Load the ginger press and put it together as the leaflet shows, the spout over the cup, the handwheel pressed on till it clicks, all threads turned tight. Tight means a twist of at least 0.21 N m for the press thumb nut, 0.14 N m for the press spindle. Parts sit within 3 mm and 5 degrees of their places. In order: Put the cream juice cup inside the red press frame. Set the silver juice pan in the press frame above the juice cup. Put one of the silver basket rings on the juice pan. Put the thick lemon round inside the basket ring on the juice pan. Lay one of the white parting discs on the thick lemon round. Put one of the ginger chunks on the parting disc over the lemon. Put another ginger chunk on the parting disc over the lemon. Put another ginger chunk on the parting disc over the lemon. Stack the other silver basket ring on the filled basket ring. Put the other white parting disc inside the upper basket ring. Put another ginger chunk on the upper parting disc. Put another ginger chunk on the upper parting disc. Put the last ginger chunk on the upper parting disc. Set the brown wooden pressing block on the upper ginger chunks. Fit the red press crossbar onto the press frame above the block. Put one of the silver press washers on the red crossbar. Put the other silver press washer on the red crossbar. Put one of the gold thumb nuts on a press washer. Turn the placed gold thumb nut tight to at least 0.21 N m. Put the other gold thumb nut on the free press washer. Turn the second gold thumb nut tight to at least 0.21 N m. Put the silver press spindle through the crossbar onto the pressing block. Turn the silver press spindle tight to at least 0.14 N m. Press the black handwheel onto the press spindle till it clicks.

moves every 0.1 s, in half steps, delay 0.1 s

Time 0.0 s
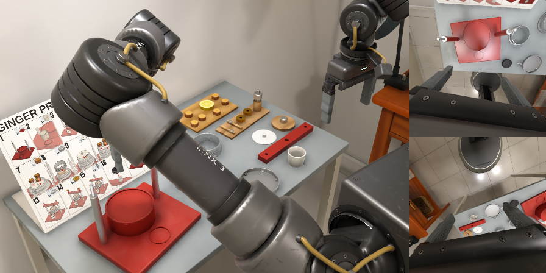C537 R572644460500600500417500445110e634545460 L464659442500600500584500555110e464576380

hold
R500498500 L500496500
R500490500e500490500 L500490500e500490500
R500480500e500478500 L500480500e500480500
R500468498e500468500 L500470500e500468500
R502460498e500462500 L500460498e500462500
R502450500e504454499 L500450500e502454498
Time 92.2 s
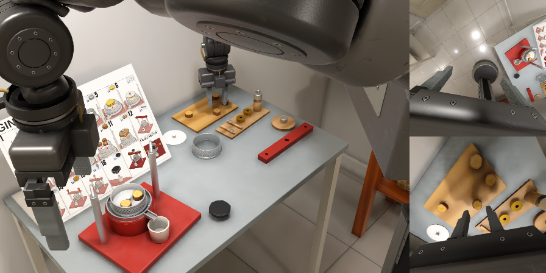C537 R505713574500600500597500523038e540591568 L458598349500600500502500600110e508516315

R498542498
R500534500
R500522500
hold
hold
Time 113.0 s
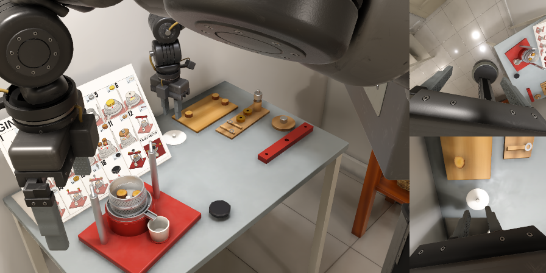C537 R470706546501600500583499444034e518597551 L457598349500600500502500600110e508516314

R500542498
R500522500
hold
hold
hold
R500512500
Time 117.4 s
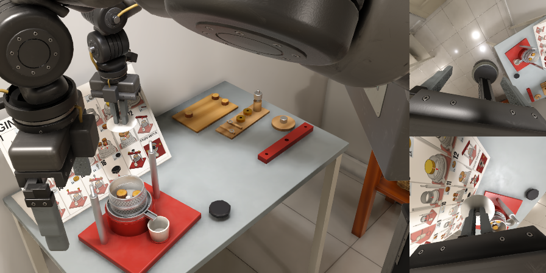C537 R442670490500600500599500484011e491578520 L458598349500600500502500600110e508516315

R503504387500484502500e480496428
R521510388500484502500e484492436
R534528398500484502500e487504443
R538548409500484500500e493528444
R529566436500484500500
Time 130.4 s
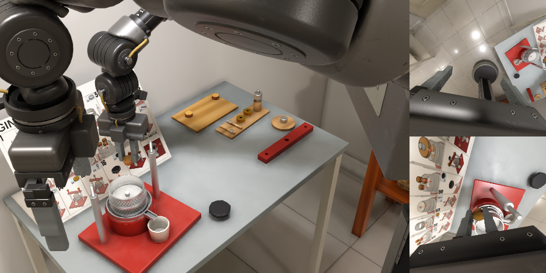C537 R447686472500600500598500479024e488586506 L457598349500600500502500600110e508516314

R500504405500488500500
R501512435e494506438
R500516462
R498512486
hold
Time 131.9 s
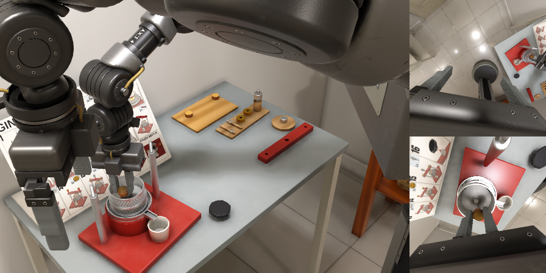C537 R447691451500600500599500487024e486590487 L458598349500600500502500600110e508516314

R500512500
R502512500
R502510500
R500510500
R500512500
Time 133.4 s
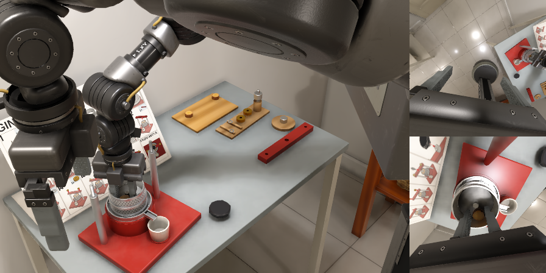C537 R447698451500600500599500487033e487595484 L458598349500600500502500600110e508516314

hold
hold
R502480500
R502458502
R499428506
R496412513
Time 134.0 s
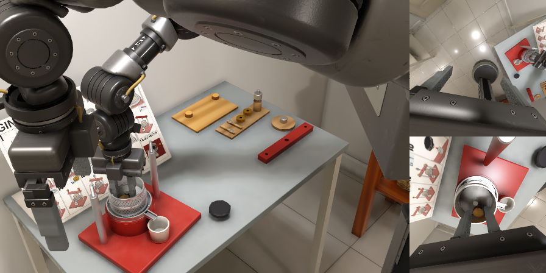C537 R447693452500600500599500487030e487593486 L457598349500600500502500600110e508516314

R490408537500504500500
R485420562500510498507
R482442582500524498500
R479464590500534498500e506474558
R482482594500540500500e510484561
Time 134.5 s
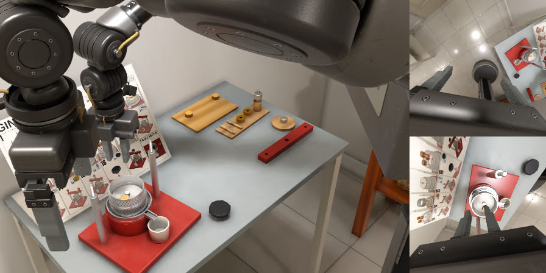C537 R444674464500600500597500477036e485580499 L458598349500600500502500600110e508516314

R486492595500542500500
R494496596500542500500
R502498598500542500500
R512498597500542500500
R520498595500540500500
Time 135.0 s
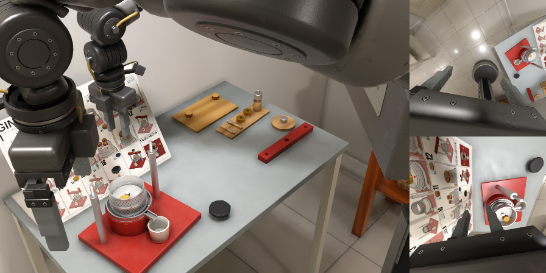C537 R442672488500600500583500444037e489579514 L458598349500600500502500600110e508516314

R529500594500540500500
R535500591500542500500
R540502588500542498500e541498572
R542502586500542500500e544496572
R542502586500542500500
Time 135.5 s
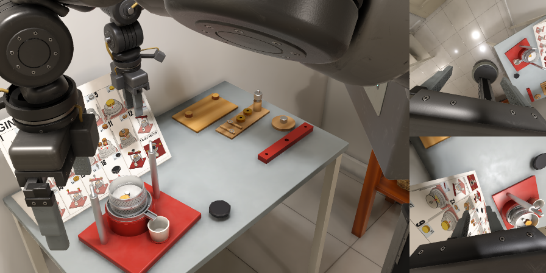C537 R450673510500600500559500419037e498579533 L458598349500600500502500600110e508516314

R542502586500540500500
R542502588500540500500
R544502589500540500500
R544504589500542500500
R544502589500542498500
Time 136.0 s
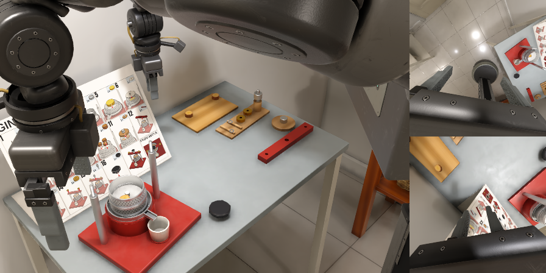C537 R460673531500600500527500404037e511580549 L458598349500600500502500600110e508516314

R542502588500542498500
R542502588500542500500
R544504589500542500500e552492539
R544506587500540500500
R540514584500540500500
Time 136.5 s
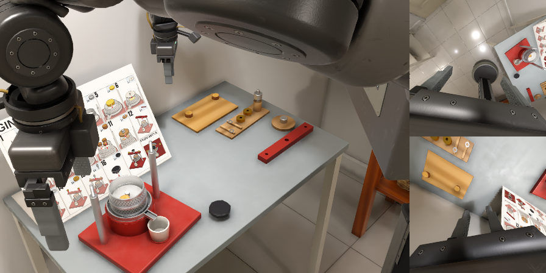C537 R471674553500600500492500400037e524580561 L458598349500600500502500600110e508516314

R541530582500538500500
R534556575500524500500
R530582562
R520602540
R509610520502500500500
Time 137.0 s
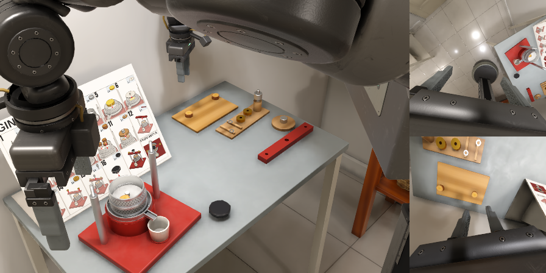C537 R480687571501600499471499404037e531584564 L458598349500600500502500600110e508516314

R503606507
R500592500
R500568498
R500546498
R500524500
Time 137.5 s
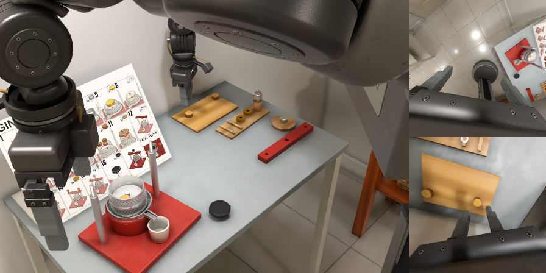C537 R480709573501600500471500404037e525599556 L457598349500600500502500600110e508516314

hold
hold
hold
R500512500
R500526500
R500540498
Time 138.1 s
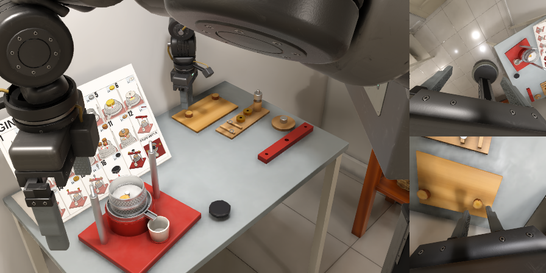C537 R480712573500600500471500404037e524602554 L458598349500600500502500600110e508516314

R502544500
R500538500e489528472
R500526500e491520480
R498512500
hold
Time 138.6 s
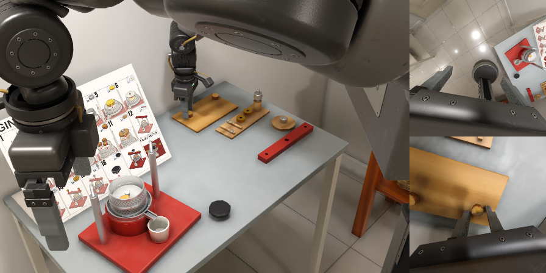C537 R480721573500600500471500404037e521610547 L457598349500600500502500600110e508516314

hold
hold
R502500500500500500483
hold
hold
R500500500
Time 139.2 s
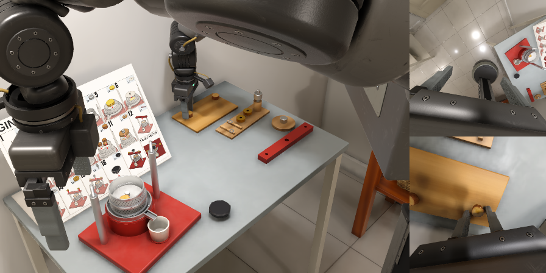C537 R480721573500600500471500404029e521611547 L458598349500600500502500600110e508516315

hold
hold
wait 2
R500480500
R500456500
R500426502
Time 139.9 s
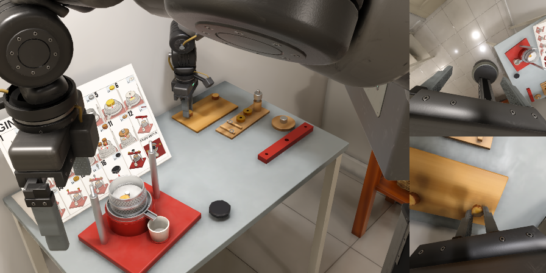C537 R480719573500600500471500404025e521610548 L457598349500600500502500600110e508516314

R502406498
R499390496
R496384489
R487388469e519428532
R476402447498498500500e503440517
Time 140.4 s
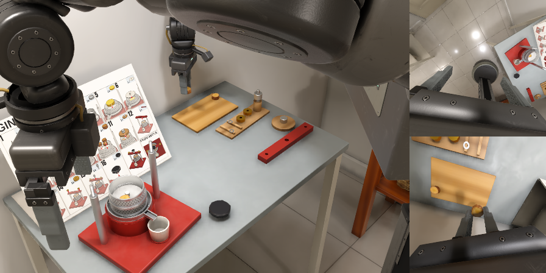C537 R480695571500600500471500404025e529592561 L458598349500600500502500600110e508516315

R465428421498492500500
R456454403500486500500
R449476392500480498500
R450490390500480498500
R448496390500480500500
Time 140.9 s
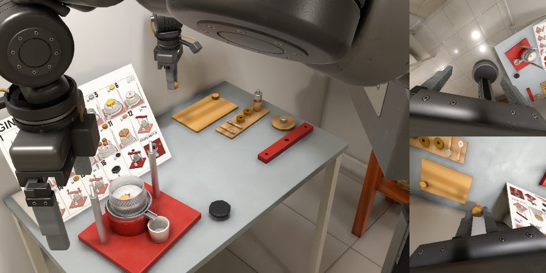C537 R470681551500600500481500402025e525584560 L458598349500600500502500600110e508516315

R450496388500480500500e436502445
R450496390498478500500
R450496390500478500500
R450498390500478500500
R450496388500480500500
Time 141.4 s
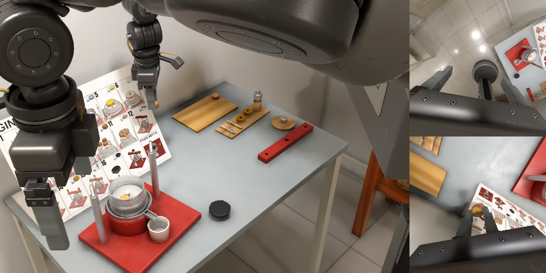C537 R457680523500600500499500400025e509585546 L458598349500600500502500600110e508516314

R452496388500480500500
R454496387500480502500e444500413
R463498384500478502500e448498412
R475498382500478500500
R490502381500480500500
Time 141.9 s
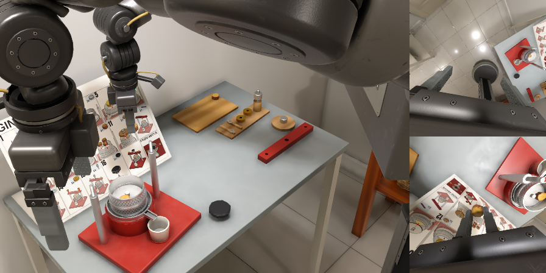C537 R446680496500600500516500401025e495586526 L457598349500600500502500600110e508516315

R504504379500480500500
R518508381500480500500
R527512387500480500500
R529522399500480500500
R526532417498484500500e493518446
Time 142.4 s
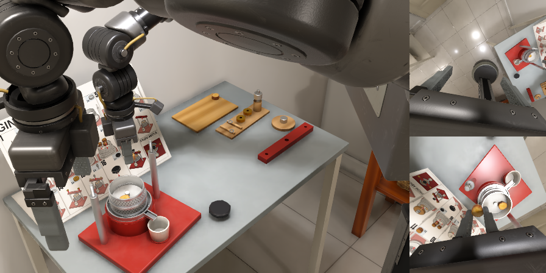C537 R449682467500600500533500406025e489589508 L458598349500600500502500600110e508516315

R517536448498490500500
R508532475
R503520494
R500508500
hold
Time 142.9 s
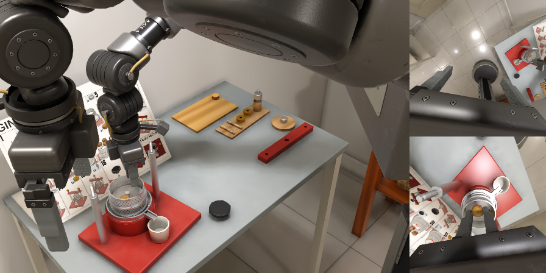C537 R452688458500600500539499408025e488593499 L457599349500600500502500600110e508516314

hold
hold
hold
R500504500
R500508500
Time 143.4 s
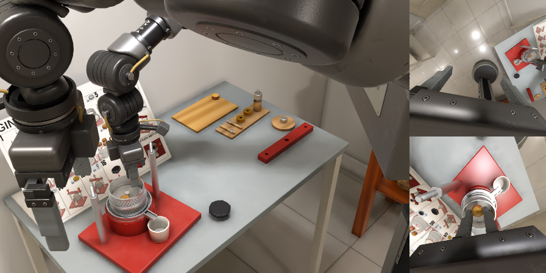C537 R452689457500600499539499408025e488593499 L458598349500600500502500600110e508516314

R500512500
R500512500
R500512500
R500512500502500502500
R500510500
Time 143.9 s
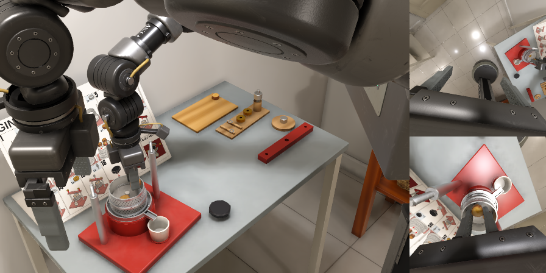C537 R452691458500600500539499408025e488595498 L458598349500600500502500600110e508516314

R502510500
R502510500
R500512500
R500512500
R500512500
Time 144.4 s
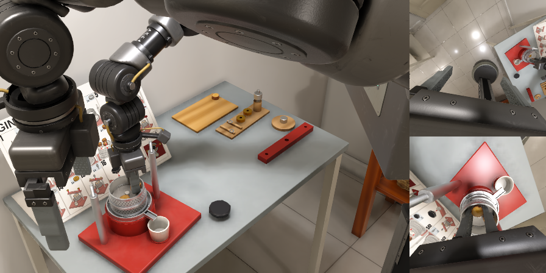C537 R452694458500600500539500408025e489596497 L458598349500600500502500600110e508516314

R500512500
R500512500
R502512500
R500510500
R500506500
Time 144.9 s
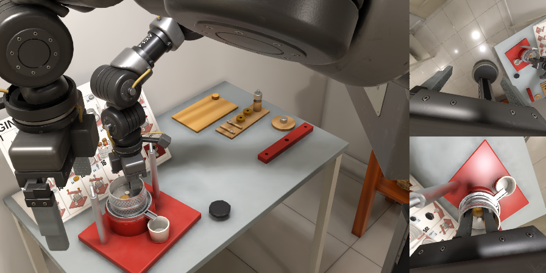C537 R452697458500600500539500408025e489598496 L458598349500600500502500600110e508516314

R500502500500500500510
R502500500500500500505
hold
hold
hold
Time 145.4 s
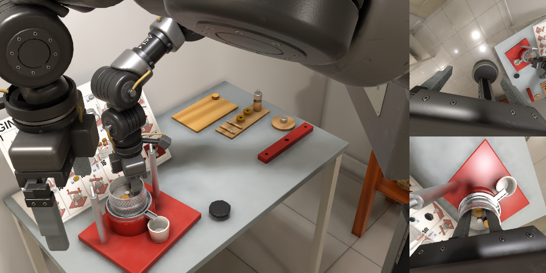C537 R452698458500600500539500408030e489599496 L458598349500600500502500600110e508516314

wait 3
R500482500
R500458500
R500430502
R501412506
R505398519e491424543
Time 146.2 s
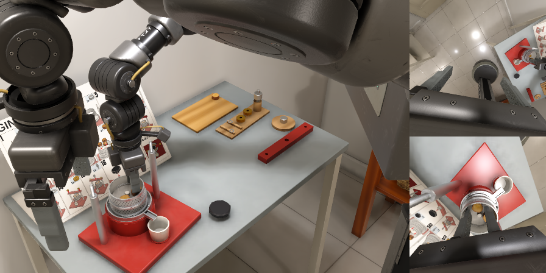C537 R452691458499600500539500408030e488595498 L457598349500600500502500600110e508516314

R514398537500500498508e495412554
R522410561500506498500e506406572
R531432582498512498500e517430588
R536454599498518498500e532450601
R540472608500520498500e536462597
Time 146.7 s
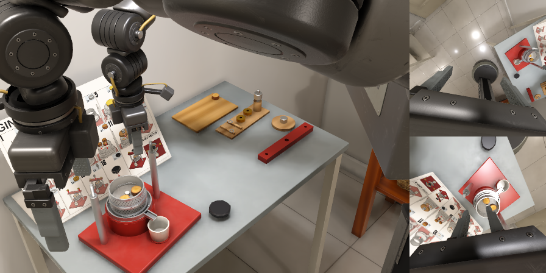C537 R456668468499600500535500406038e489576514 L458598349500600500502500600110e508516314

R540480610500520498500e544466597 Le500500500
R540484610500520498500e553478594
R540484608500522500500e559486595
R540484608500522500500e563486592
R540486608500522500500
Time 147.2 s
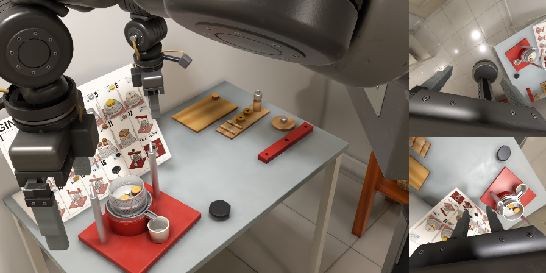C537 R465663495500600500519500402038e500569538 L457598349500600500502500600110e508516314

R540486610500520498500
R538488610500520498500
R538492610500520500500
R540496610500522500500
R540500610500522500500
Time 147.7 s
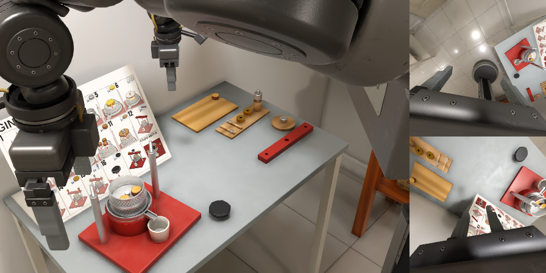C537 R475660522500600500501500400038e518567557 L458598349500600500502500600110e508516314

R538504610500522500500e571498547 Le500502500
R538508610502520500500
R538512610502520500500
R540514608500522498500
R542516611500522498500
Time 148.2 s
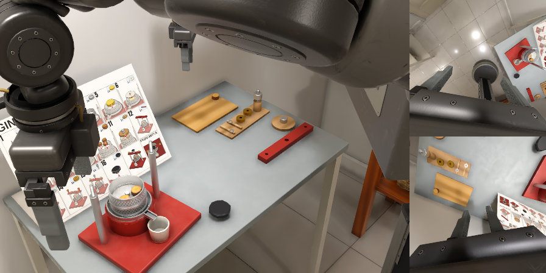C537 R485661549500600500483500401038e537568569 L458598349500600500502500600110e508517314

R540516610500522500500
R540516608502520500500
R538516608502520500500
R538520608502522500500
R537528604500520500500
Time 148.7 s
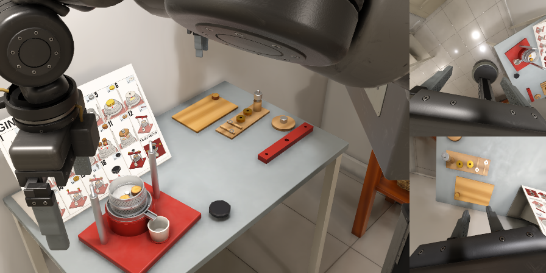C537 R495665576500600500465500406038e550571574 L458598349500600500502500600110e508516314

R535550595500516500500
R527570580502510500500
R519592556
R510604534
R506614515e453560476
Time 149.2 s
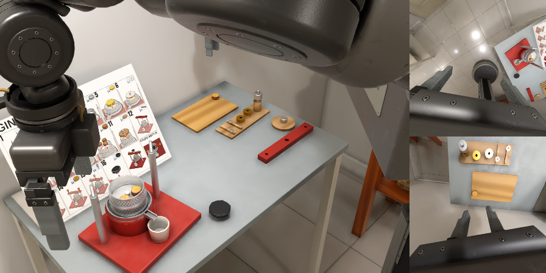C537 R502679597500600500454500411038e549577574 L458598349500600500502500600110e508516314

R501614504e452568470
R499606496
R499592496
R499568496
R498546498
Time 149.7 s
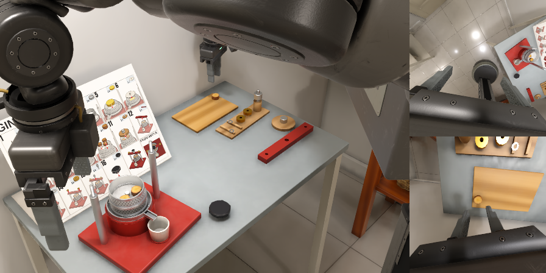C537 R503705599501600500455500411038e538593566 L457598349500600500502500600110e508516314

R498522498
R500508498
hold
hold
hold
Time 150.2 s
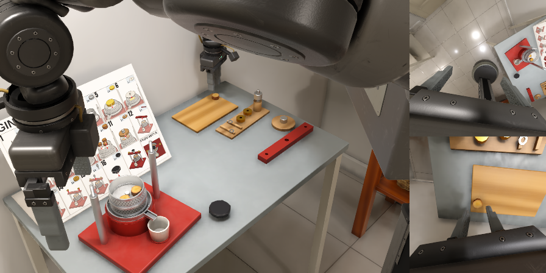C537 R503711599500600500455500411038e536599563 L458598349500600500502500600110e508516314

R500512500
R500526500
R500540498
R500544498
R500540498
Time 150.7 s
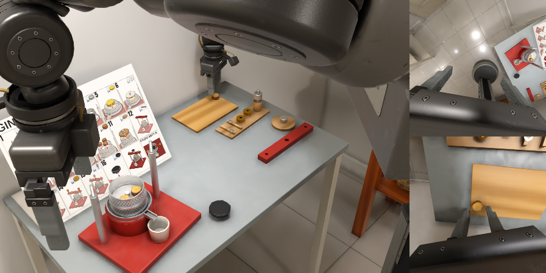C537 R503716599500600500455500411038e535604560 L458598349500600500502500600110e508516314

R500528500
R502514500
hold
hold
hold
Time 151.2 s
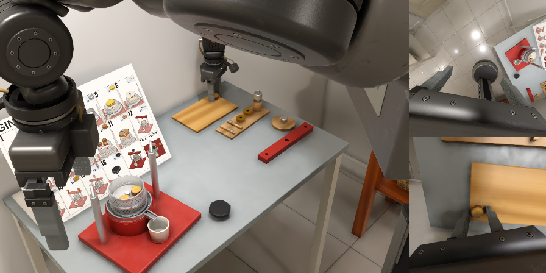C537 R503721599500600500455500411038e533613555 L458598349500600500502500600110e508516314

R498500500
R498500500500500500483
hold
hold
hold
hold
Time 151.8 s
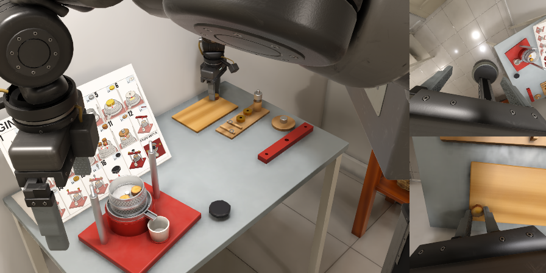C537 R503721599500600500455500411026e533613554 L458598349500600500502500600110e508516314

hold
R500500500500500500495
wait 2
R500480500
R500456500
R500424500
R502404498e534394563
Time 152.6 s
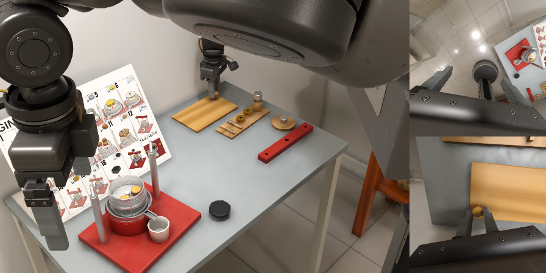C537 R503718599500600501455501411025e534607558 L457598349500600500502500600110e508516314

R502386498498500500500e541390556
R503380494e543398546
R496380485
R491386472
R481408454498492498500
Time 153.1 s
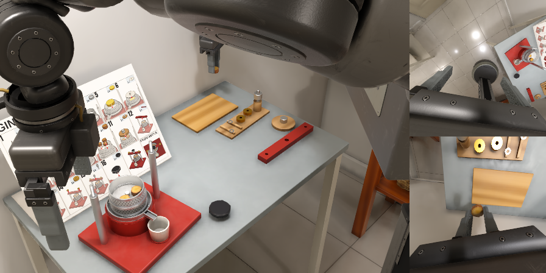C537 R503691598499600500455500411025e544583571 L458598349500600500502500600110e508516314

R474432439498484498500
R469458430500472500500
R469476430500464500500
R473490431500458500500
R471498432498458500500
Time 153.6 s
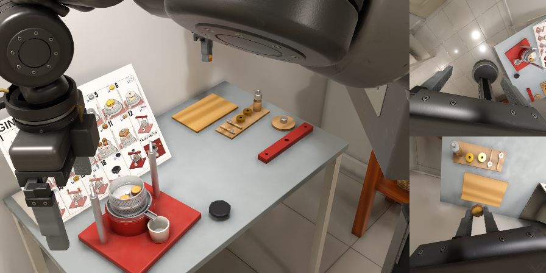C537 R497676584500600500470500405025e548575573 L458598349500600500502500600110e508516314

R473500433498458500500
R471500430500458500500
R471500430500458500500e466494486
R471500430500458500500e462490483
R473498433500458500500e460492483
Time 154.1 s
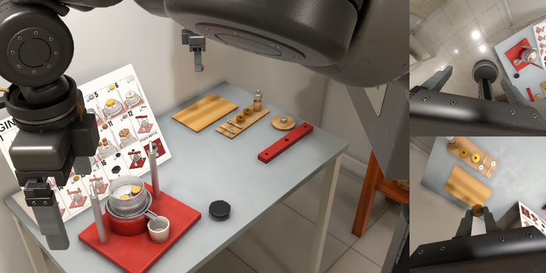C537 R490676567500600500506500400025e542574571 L458598349500600500502500600110e508516314

R473498433500458500500e463498481
R471500432500458500500
R471500432498458500500
R473502431500458500500
R471498430500458500500
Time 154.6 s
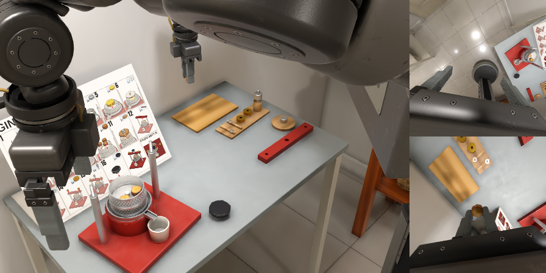C537 R483676551500600500541500409025e532573566 L458598349500600500502500600110e508516314

R471500430500456500500
R471498432500458500500
R473500433500458500500e453494466
R473500431500458500500
R473500431500458500500
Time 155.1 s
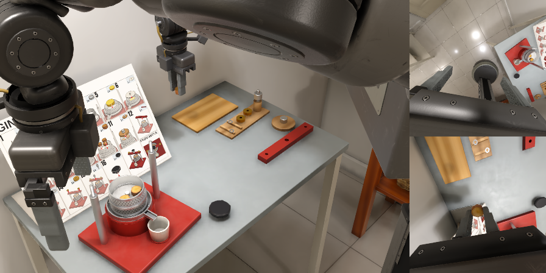C537 R476676534500600500570500429025e521573559 L458598349500600500502500600110e508516314

R471498432500458500500
R471500432500458500500
R473500433500458500500
R473500433500458500500
R471498432500458500500e456494448
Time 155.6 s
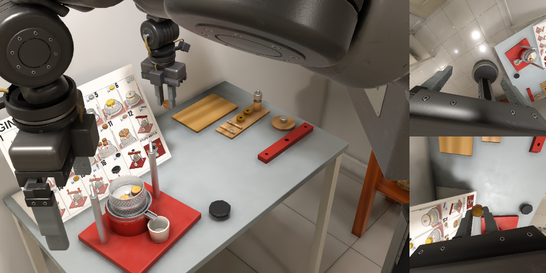C537 R469676517500600500591500459025e509573548 L458598349500600500502500600110e508516314

R471498430500458500500e455492444
R471498430500458500500
R473500433500458500500
R471498432500458502500
R473500433500458502500
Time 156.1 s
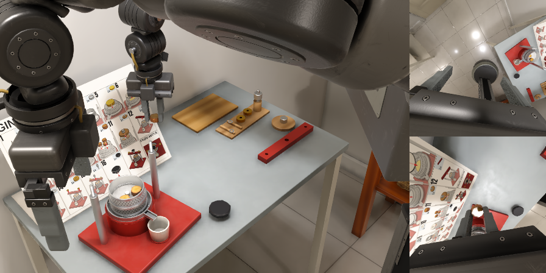C537 R462675500500600500600500494025e499572535 L457598349500600500502500600110e508517314

R473500433500458500500
R473500433500458500500
R471500430500458500500
R471500430500458500500e472494428
R473500433500458500500e474496429
